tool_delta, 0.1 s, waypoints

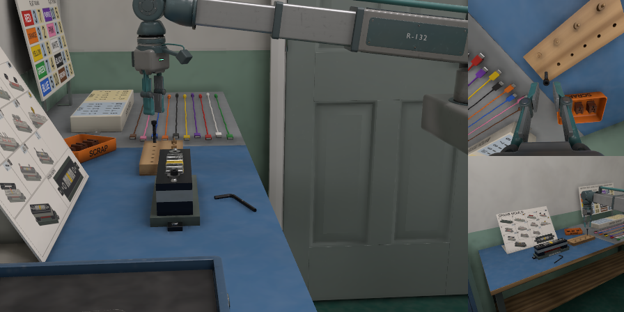R -185 259 1426, 0 100 0, -50 0 -87, 24. Base. Camera 1217, 0 25 97, 100 0 0

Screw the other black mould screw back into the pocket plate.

R500500522500500500497 B499500500
